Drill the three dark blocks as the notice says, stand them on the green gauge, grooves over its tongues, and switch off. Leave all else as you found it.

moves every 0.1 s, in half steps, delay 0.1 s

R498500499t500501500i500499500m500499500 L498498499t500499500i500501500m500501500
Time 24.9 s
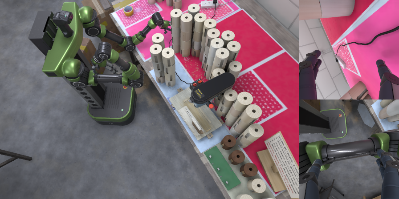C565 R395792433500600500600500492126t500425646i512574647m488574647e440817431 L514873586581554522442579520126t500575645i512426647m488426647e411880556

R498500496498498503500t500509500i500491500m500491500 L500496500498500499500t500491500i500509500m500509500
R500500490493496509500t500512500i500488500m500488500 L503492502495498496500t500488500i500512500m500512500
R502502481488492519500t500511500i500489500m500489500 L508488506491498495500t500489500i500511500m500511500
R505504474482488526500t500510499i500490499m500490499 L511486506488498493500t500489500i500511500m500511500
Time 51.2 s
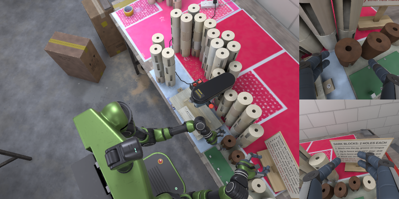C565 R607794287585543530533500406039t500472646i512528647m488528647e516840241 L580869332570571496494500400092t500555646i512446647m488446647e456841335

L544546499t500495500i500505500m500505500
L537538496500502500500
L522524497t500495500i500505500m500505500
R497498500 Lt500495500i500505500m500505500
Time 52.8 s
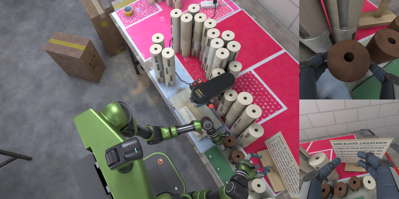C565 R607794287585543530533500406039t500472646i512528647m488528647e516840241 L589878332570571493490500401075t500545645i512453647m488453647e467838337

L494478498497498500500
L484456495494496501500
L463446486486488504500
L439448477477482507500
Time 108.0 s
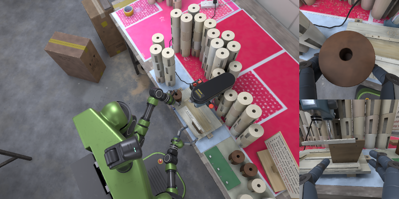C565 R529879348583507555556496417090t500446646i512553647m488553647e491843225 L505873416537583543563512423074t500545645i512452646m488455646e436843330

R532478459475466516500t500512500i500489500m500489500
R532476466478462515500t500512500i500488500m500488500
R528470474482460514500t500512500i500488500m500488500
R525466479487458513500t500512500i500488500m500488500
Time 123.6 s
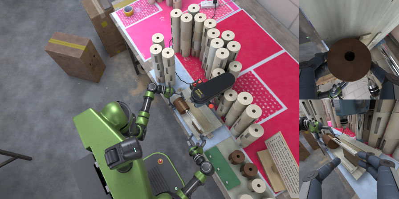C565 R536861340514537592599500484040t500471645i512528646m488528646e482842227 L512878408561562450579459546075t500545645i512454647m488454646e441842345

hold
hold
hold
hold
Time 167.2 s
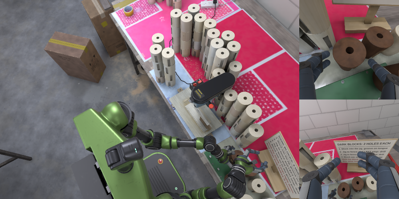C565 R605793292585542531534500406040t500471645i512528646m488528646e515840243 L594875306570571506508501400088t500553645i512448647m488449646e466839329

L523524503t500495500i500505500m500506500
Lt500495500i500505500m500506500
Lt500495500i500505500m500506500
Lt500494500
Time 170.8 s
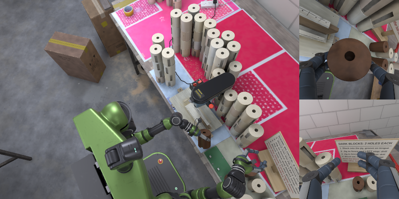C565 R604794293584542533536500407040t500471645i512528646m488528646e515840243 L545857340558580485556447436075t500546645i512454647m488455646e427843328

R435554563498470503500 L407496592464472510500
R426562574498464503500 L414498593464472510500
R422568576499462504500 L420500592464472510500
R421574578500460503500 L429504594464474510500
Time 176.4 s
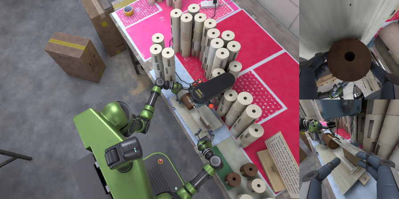C565 R550861348515538591599500484040t500471645i512528646m488528646e494843238 L526878416561561450579458545075t500546645i512454646m488455646e446839356

hold
hold
hold
hold
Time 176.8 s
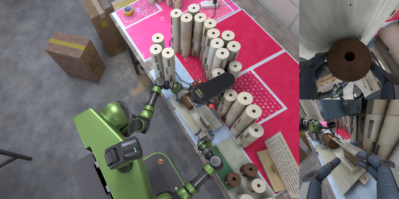C565 R550861348515538591599500484040t500471645i512528646m488528646e494843238 L526878416561561450579458545075t500546645i512454646m488455646e446839356

hold
hold
hold
hold
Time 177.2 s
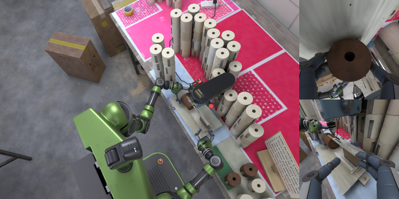C565 R550861348515538591599500484040t500471645i512528646m488528646e494843238 L526878416561561450579458545075t500546645i512454646m488455646e446839356

hold
hold
hold
hold
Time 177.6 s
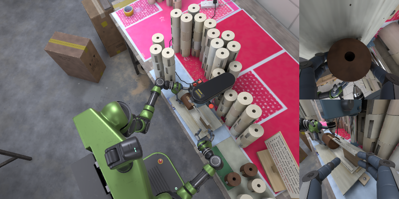C565 R550861348515538591599500484040t500471645i512528646m488528646e494843238 L526878416561561450579458545075t500546645i512454646m488455646e446839356

hold
R508508496500508500500 L502498497
R519516495497516500500 L505498494500500497500
R535528492493528502500 L508498486
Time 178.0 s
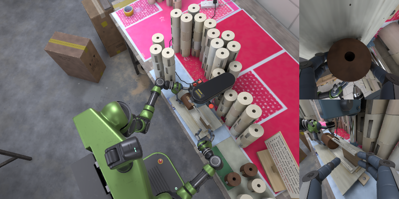C565 R551862348517538591598500482040t500471645i512528646m488528646e494843237 L526878416561561450579458545075t500546645i512454646m488455646e446839356

R543536491490536503500 L510498477
R550544488489542504500 L518498468
R553546488488546506500 L523498462
R551546490489546504500 L529498454
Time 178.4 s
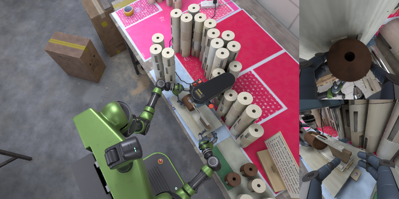C565 R559868346535543583592501461040t500471645i512528646m488528646e492843236 L528878413562561450578457545075t500546645i512454646m488455646e446840354

R548544494489542504500 L532498449
R539542508493532502500 L530498452
R528540522496522502500 L525498461500500500500
R512530533 L516498477
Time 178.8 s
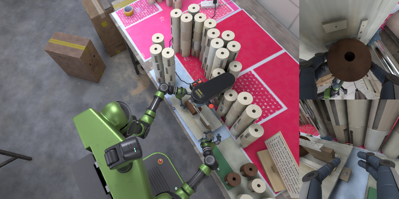C565 R568876346551549571581500441040t500471645i512528646m488528646e491843236 L533878405562561450578457544074t500546645i512454646m488455646e446841349

R497518536 L507500488
R487506536
R480500535
R479498537t500497501
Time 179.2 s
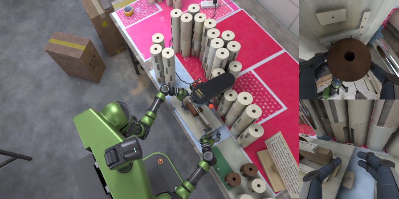C565 R568880352553550569579500439037t500473645i512528646m488528646e494843239 L535878402562561450579457544074t500545645i512454646m488454646e445842347

R480498535
R487498526t500496501 L498500499
R496496512t500495501 L497500498
R507494491t500494501
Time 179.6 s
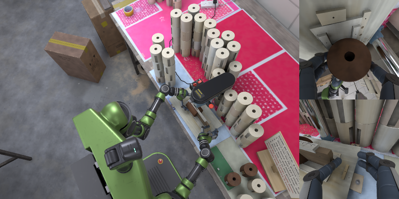C565 R565880357553550569579500439037t500474645i512528646m488528646e495843240 L535878403562561450579457544074t500545645i512454646m488454646e445842347

R514486473
R507464459502496497500t500495501
R492442453503490492500t500499500
R481418460508482486500t500502500
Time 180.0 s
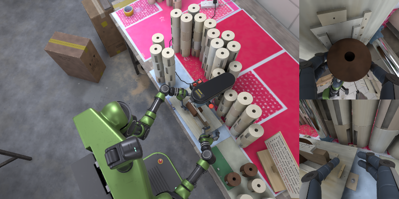C565 R566877352553549570580500440043t500468646i512528646m488528646e494843239 L535878403562561450578457544074t500545645i512454646m488454646e445842347

R476408469512474481500
R479406481515468478500
R483408489515466474500
R487410494515466474500
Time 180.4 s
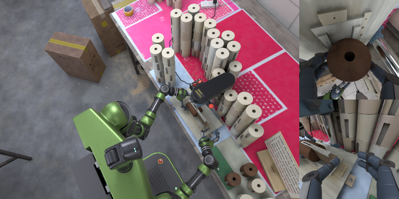C565 R562861348546538580588494453041t500470646i512528646m488528646e490843234 L534878403562561450578457545074t500545645i512454646m488454646e445842347

R487412497515466474500
R486410499517464475500
R487410500517464475500
R488404503517464475500
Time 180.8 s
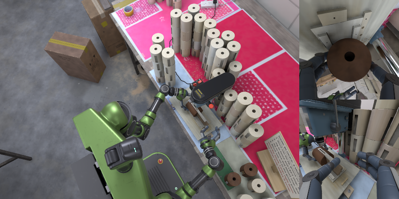C565 R560845348532524592594483471040t500470646i512528646m488528646e492843236 L534878403562561450578457545074t500545645i512454646m488454646e445842347

R491400508515466474500
R490394515514466476500
R491390521514466476500
R493384528516466477500
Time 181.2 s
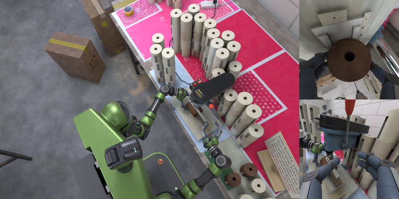C565 R558828350515512598595471489040t500470646i512528646m488528646e499843242 L534878403562561450578457545074t500545645i512454646m488454646e445842347

R497382533515468478500
R497388539513472480500
R497404543511476483500
R494428549507484488500
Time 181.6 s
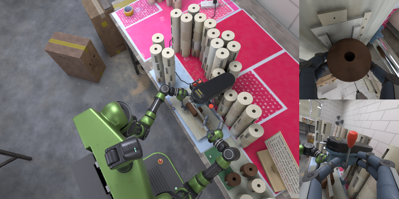C565 R557808356498503600591459503040t500470646i512528646m488528646e512839252 L535878403562561450578457545074t500545645i512454646m488454646e445842347

R494450553505490494500t500505499i500497500m500496500
R494470553t500505500i500496501
R494484549501498498500t500505500m500496500
R495492532t500506498i500496499m500496499
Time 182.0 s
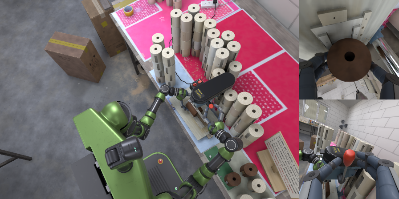C565 R556799366492500600589455508034t500474645i512525647m488525646e520835261 L534878403562561450578457545074t500545645i512454646m488454646e445842347

R498496516t500501500i500498500m500499500
hold
hold
hold
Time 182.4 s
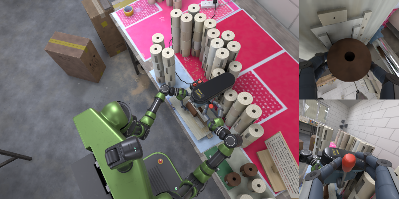C565 R556799369491500600589455508030t500476645i512523647m488523646e521834263 L534878403562561450578457545074t500546645i512454646m488454646e445842347

hold
hold
hold
hold
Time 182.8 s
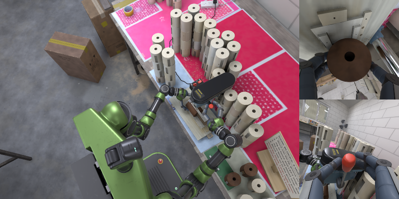C565 R556799369491500600589455508030t500476645i512523647m488523646e521834263 L534878403562561450578457545074t500545645i512454646m488454646e445842347

hold
hold
hold
hold
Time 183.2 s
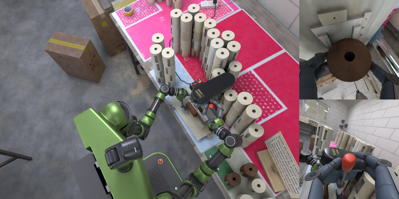C565 R556799369491500600589455508030t500476645i512523647m488523646e521834263 L534878403562561450578457545074t500545645i512454646m488454646e445842347

hold
hold
hold
hold
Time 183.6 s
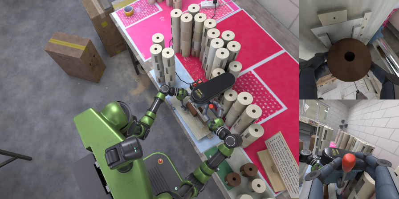C565 R556799369491500600589455508030t500476645i512523647m488523646e521834263 L534878403562561450578457545074t500545645i512454646m488454646e445842347

hold
hold
hold
hold
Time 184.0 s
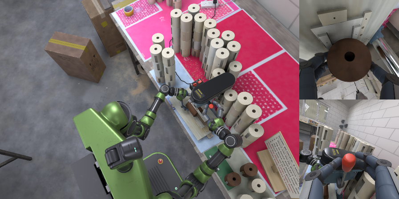C565 R556799369491500600589455508030t500476645i512523647m488523646e521834263 L534878403562561450578457545074t500545645i512454646m488454646e445842347

hold
hold
hold
hold
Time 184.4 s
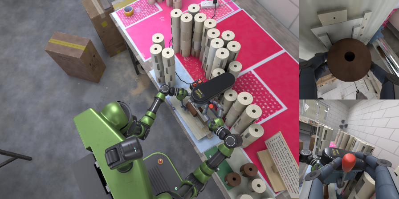C565 R556799369491500600589455508030t500476645i512523647m488523646e521834263 L534878403562561450578457545074t500545645i512454646m488454646e445842347

hold
hold
hold
hold
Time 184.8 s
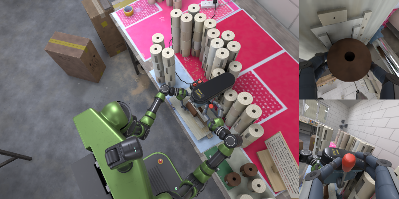C565 R556799369491500600589455508030t500476645i512523647m488523646e521834263 L534878403562561450578457545074t500545645i512454646m488454646e445842347

hold
hold
hold
hold
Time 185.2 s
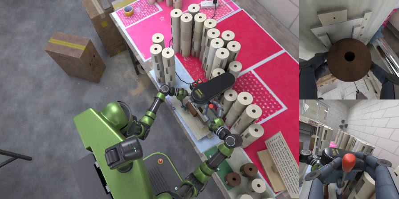C565 R556799369491500600589455508030t500476645i512523647m488523646e521834263 L534878403562561450578457545074t500545645i512454646m488454646e445842347

hold
hold
hold
hold
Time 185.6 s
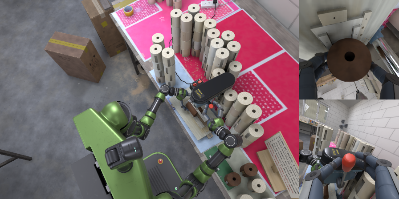C565 R556799369491500600589455508030t500476645i512523647m488523646e521834263 L534878403562561450578457545074t500545645i512454646m488454646e445842347

hold
hold
hold
hold
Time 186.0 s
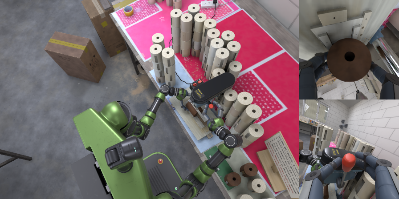C565 R556799369491500600589455508030t500476645i512523647m488523646e521834263 L534878403562561450578457545074t500545645i512454646m488454646e445842347

hold
hold
hold
hold
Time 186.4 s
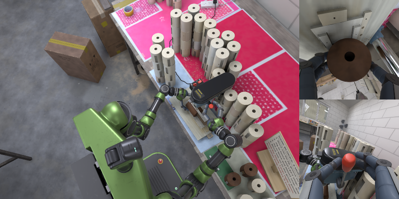C565 R556799369491500600589455508030t500476645i512523647m488523646e521834263 L534878403562561450578457545074t500545645i512454646m488454646e445842347

hold
hold
hold
hold
